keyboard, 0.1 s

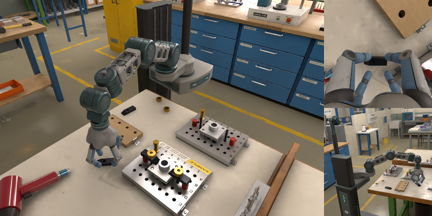R -205 666 584, -1 100 0, 78 1 -63, 58, tips 0 -38 158, 39 0 157, 0 39 157, -39 0 157. Base. Camera 703, 0 60 80, 100 0 0

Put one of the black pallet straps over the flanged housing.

> f4 k1 e1 x8 thumb 0 -4 2 index 6 0 2 middle 0 5 2 ring -5 0 2
